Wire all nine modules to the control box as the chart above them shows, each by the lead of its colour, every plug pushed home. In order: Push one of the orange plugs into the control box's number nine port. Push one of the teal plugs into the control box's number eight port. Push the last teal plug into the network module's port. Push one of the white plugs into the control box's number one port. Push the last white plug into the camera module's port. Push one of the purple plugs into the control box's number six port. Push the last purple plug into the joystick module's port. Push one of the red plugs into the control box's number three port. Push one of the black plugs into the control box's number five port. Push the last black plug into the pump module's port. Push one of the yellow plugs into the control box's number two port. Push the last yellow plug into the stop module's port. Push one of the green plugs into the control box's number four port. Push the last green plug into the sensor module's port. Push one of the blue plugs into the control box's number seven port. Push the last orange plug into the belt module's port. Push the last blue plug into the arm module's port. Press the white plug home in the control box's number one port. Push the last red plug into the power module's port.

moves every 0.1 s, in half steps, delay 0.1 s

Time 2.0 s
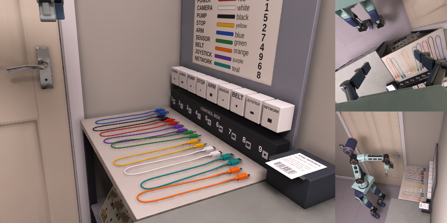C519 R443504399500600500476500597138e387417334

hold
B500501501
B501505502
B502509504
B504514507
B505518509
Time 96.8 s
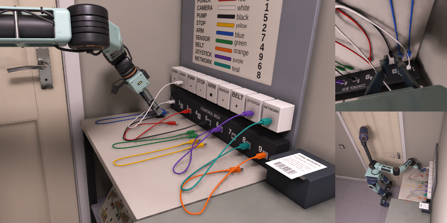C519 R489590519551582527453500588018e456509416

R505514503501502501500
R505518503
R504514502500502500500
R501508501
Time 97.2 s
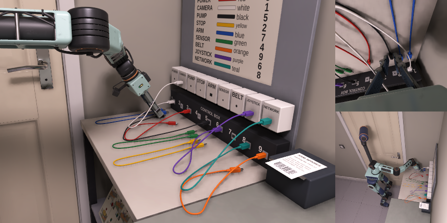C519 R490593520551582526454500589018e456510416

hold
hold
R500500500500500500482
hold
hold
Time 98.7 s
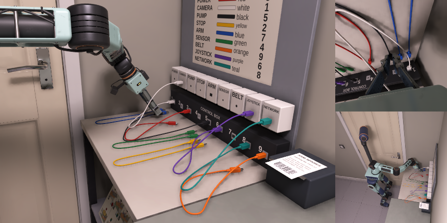C519 R487590519551582526455500589010e456508415

R433438466e505460472
R430438466e501456477
R434442468e500460482
R452458476
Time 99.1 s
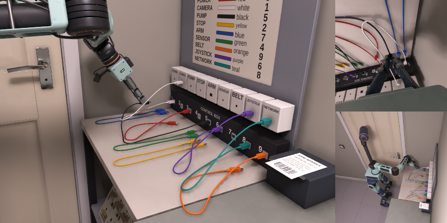C519 R473576512551581527454499589010e457499409

R470472484
R483488493
R492494497
hold
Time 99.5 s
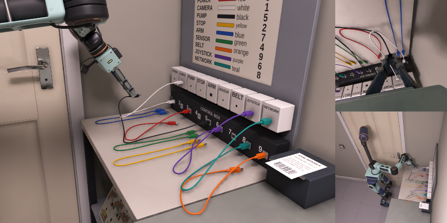C519 R466569508551582526455500589010e457494407

R500500500
hold
hold
hold
R513494494
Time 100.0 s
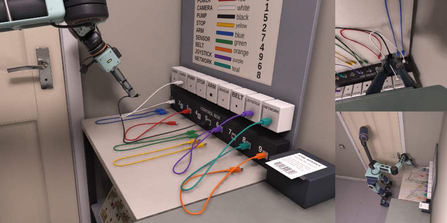C519 R465569508551582526455500589010e457494407

R531488486
R554480476
R573474468e503488452
R581470468500500497500e503492449
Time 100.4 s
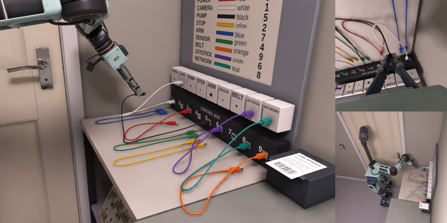C519 R474566504551582526455500589010e457492403

R584472474e501494459
R581482492e501500483
R579490513e501508507
R575496527e501514526
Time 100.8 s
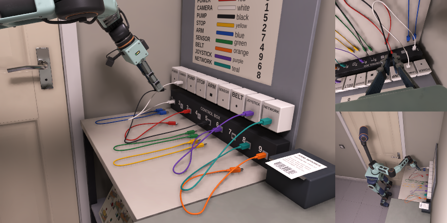C519 R492561500551582526455500589010e458491395

R573498534
R567500534
R558500529
R540500521
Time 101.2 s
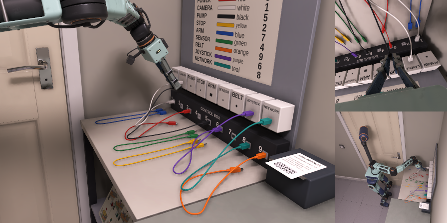C519 R507561507551582525455501589010e458494402

R522500513e499512511
R508500506
R503500503
R501498501
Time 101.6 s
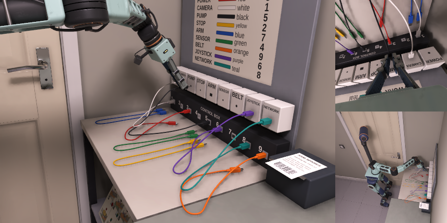C519 R512561510552582526455500589010e457496405

hold
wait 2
R501500501
R503500503
R505500503501502501500
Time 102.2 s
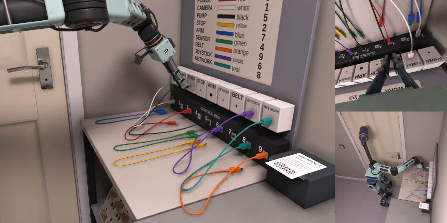C519 R512561510552581526455500589010e457496406

R507500505
R508500506
R512500508
R517500507
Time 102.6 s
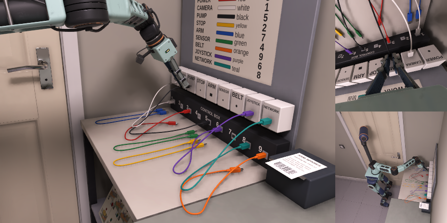C519 R513561511551582526455500590010e457496407

R518500508
R521500508
R521500508
hold
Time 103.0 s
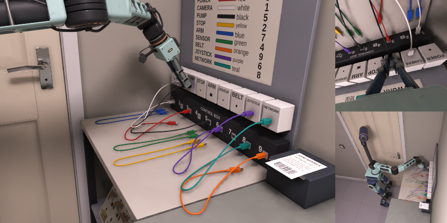C519 R515561512550583525455500590010e457497410

hold
R507500502
R500500497
R500500497
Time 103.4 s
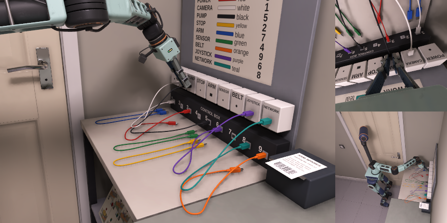C519 R515561512551582526455500590010e457496409

R500500497
hold
hold
R499500499499500499514
R499500499499500499507
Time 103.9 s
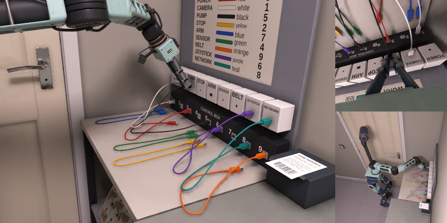C519 R515561512551582526455499589010e457496408

hold
hold
R500500500
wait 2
R492490497
R481480490500500503500e502494487
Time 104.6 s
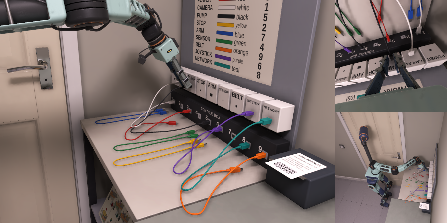C519 R515561512552581526455500589018e457496408

R459474478
R444480464
R454500448500498500500
R473524433e505502427
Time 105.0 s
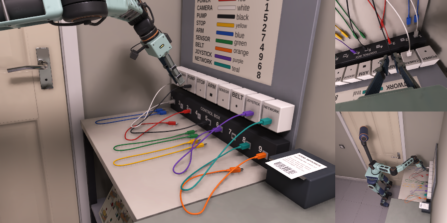C519 R507556507551582526455500589018e457492402

R498546419e505520421
R515556412e502526418
R523560411e498526419
R524560409499498501500e494528420
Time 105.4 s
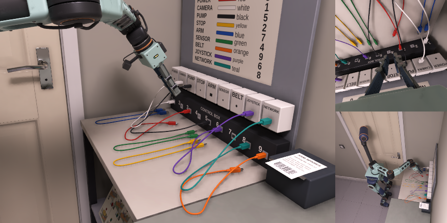C519 R505564490551582526454500589018e458494385

R524558412
R523560411
R525558419
R525556435501498501500e486530448
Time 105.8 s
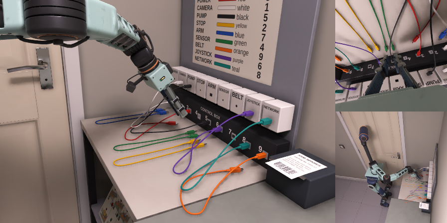C519 R511577471551582527454500589018e456500368

R521546457e492534470
R517528483
R509516495
hold
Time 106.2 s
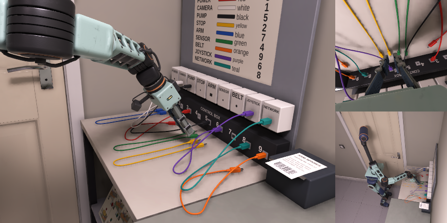C519 R516587461550582528453499588018e454506361

R501502499
hold
hold
hold
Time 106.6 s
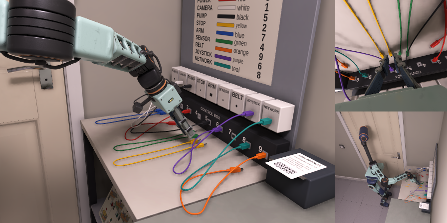C519 R516588461550582527453499588018e454506361

R505506503499500499500
R511514504
R512522505
R510524505
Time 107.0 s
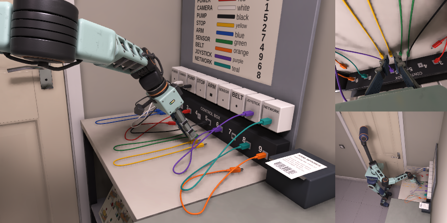C519 R518590461550582527453500588018e454507362

R508520503
R504514502
hold
R500502500
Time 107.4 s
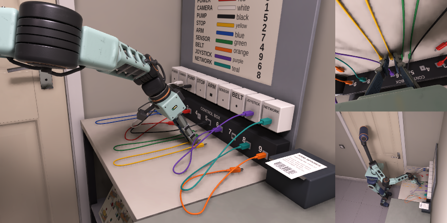C519 R519594462550582527453500588018e455509364

hold
R500500500499500499482
hold
hold
hold
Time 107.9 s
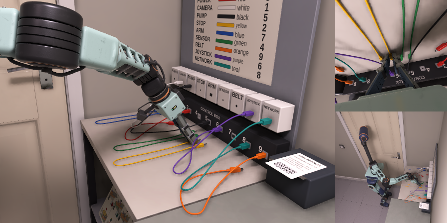C519 R519594462551582527453501588010e455510364

hold
hold
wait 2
R497492497
R489478494
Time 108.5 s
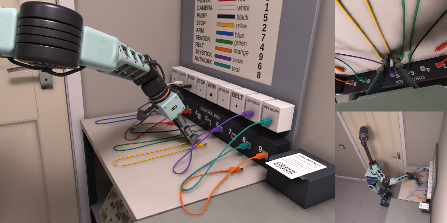C519 R519594462551582527453501588009e455510364

R475454487503502500500
R466434482e486460467
R456424477e483456462
R450420480499500501500e481448466
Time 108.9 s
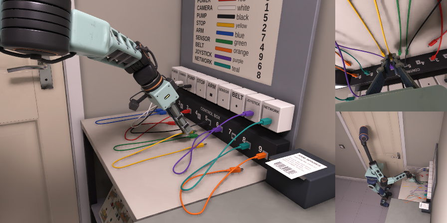C519 R513583459552581527454500589009e453504359

R450428501e488448487
R454444530e502462517
R459460563e515474548
R462472587e525486577
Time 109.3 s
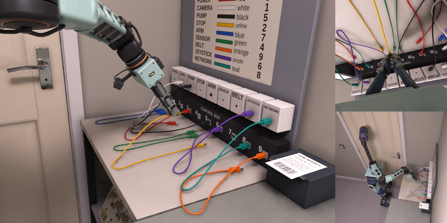C519 R503568461551581527453500589009e451494356

R465476600500502500500e527492591
R467478599e523494592
R465478600e517492595
R466480597e511496594
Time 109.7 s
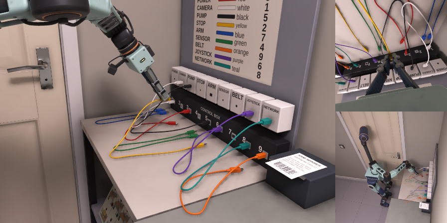C519 R495563482551582526454500589009e456491374

R466478597e506496594
R466478597e500494594
R466478597e494496596
R467480596e488498596
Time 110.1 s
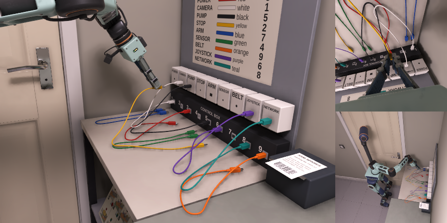C519 R487558504551582526454500589009e457490395

R476490585e486504584
R490506573501500499500e487512573
R512534553e492528555
R532556536e498540534
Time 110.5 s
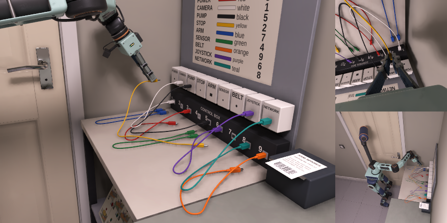C519 R483558522552582526455501589009e455491415

R542568524e500546524
R545572521e499546523
R546572518e497546521
R543566513e497546518
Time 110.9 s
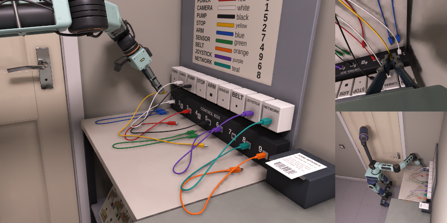C519 R492573528552582526455500589009e454500422

R537552497
R531538483
R527524476
R524516479
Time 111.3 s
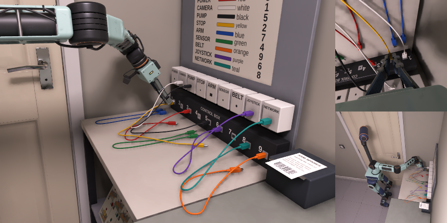C519 R500583527552581526455500589009e454507423

R521512487
R514508495
R508504501
R504502502
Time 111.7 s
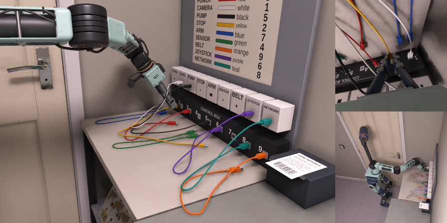C519 R504585525552581526455500589009e454509421

hold
hold
hold
R501500501499502501500
R503500503
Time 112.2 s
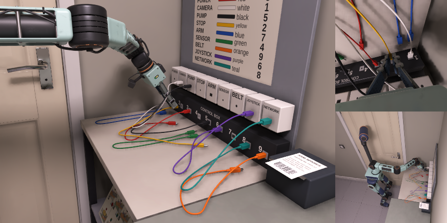C519 R504585525552581526455500589009e454509421

R505500506
R511500506
R514500507
R514500507
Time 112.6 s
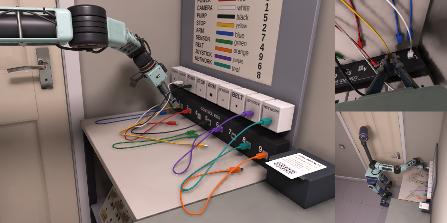C519 R505585526551582525455500590009e454509423

R516500510
R518500508
R519500510
R522500510
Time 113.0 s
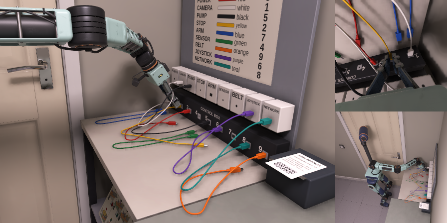C519 R507585527551582525455500590009e453509425

hold
R514500507
R505500503e502508493
R499500499
